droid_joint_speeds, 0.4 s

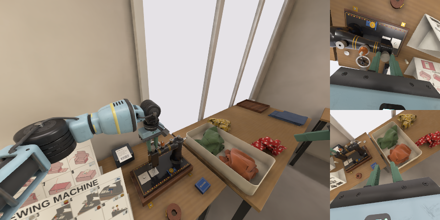R joints 132 96 -89 128 -86 77 22, 376 -409 1249, 66 17 -73, 24 -97 -1, 30. L joints 100 17 -90 76 -89 91 -84, 522 71 1052, 0 0 -100, -60 80 0, 26. Torso joints 509. Base. Camera 115 2 1465, 89 2 -45, 2 -100 0

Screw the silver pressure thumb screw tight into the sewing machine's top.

[0.00, 0.00, 0.00, 0.00, 0.00, 0.00, 0.00, 0.73, -0.01, 0.01, 0.02, 0.02, -0.02, 0.00, -2.04, 0.83, 0.000, 0.000, 0.000, 0.000]
